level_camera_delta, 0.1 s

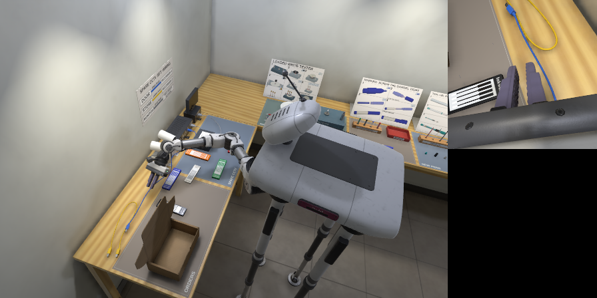R -317 1173 901, -36 66 -66, -88 0 47, 12. Base. Camera 1276, 4 70 71, 100 -6 0

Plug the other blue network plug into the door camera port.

R458506450497482502500 B500500500
